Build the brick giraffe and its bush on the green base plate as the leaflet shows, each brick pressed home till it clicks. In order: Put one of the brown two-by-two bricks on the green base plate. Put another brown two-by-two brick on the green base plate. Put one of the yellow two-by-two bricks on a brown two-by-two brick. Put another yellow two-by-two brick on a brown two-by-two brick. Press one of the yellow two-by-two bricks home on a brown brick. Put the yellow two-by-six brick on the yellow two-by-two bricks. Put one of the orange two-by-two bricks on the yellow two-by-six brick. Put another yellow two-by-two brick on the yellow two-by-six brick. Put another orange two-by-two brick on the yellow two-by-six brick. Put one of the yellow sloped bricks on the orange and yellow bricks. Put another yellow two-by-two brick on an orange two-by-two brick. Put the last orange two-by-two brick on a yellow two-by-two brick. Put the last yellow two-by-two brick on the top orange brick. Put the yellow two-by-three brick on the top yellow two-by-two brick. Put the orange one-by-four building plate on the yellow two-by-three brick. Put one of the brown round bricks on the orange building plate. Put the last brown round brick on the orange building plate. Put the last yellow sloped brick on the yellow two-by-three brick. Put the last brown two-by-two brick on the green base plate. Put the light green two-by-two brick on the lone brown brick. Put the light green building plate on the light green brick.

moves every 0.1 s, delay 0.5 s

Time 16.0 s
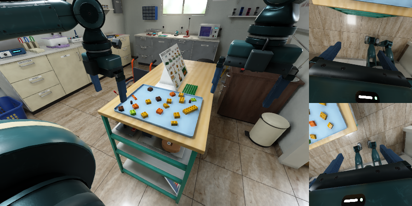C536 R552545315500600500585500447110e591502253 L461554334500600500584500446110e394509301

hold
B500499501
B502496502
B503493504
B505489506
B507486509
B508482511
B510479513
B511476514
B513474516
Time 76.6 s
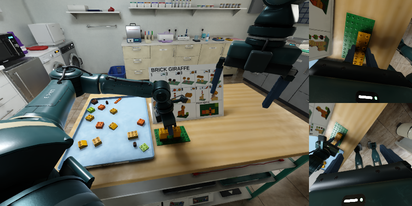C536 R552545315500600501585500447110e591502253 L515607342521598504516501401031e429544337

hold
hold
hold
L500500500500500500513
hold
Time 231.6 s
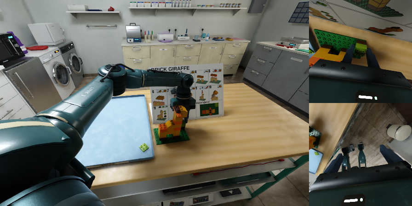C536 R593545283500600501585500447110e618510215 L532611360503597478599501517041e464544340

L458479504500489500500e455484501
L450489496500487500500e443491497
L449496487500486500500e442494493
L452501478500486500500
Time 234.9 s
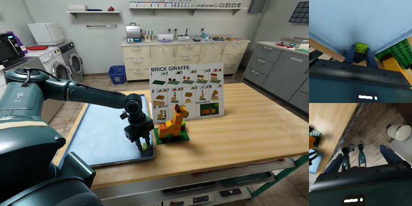C536 R593544283500600501585500447110e618510215 L486618328514598484575500566031e408542327

L516476542500511500500
L524479543500513501500
L531481540501514501500e541490520
L538483535501514500500e548489519
L543485529501513500500
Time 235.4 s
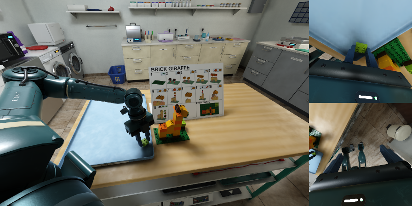C536 R593544283500600501585500447110e618510215 L486613333514598484576500564031e408540327

L548489521501513500500
L551493513501513500500
L552500504500513500500
L548507497500512500500
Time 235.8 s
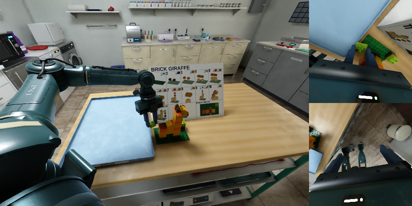C536 R593545283500600501585500447110e618510215 L498602353510598481588500547031e428536336

L533514493501508499500
L517519492501504499500e516505499
L506515495e505502499
L501508499e501502500
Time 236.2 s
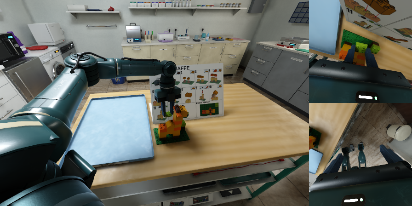C536 R593545283500600501585500447110e618510215 L519597361506598479596500528031e452536340

L500503500e499502500
hold
hold
hold
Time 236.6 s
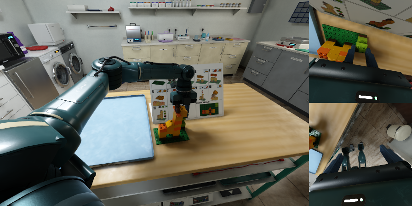C536 R593545283500600501585500447110e618510215 L532604358504598479598500517031e462538340

L500501500
L500503500
L500504500
L500504500500501500500
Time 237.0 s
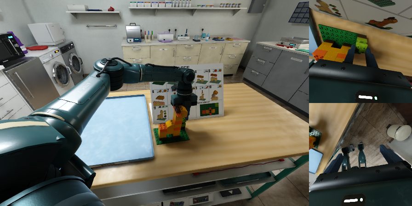C536 R593545283500600501585500447110e618510215 L532605358504598479598500518031e462539340

L500504500
L500504499
L500509499
L500514499
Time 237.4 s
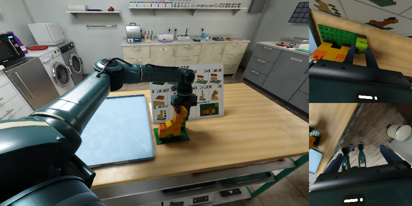C536 R593545283500600501585500447110e618510215 L532606358504598479598500518031e462539340

L500513499
hold
L499506499
L499502500
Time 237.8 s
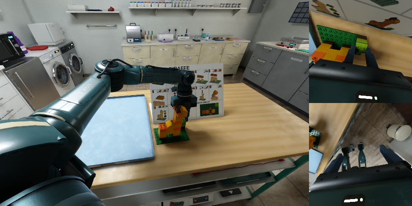C536 R593545283500600501585500447110e618510215 L532607358504598479599500517031e462540340

L499501500
hold
hold
hold
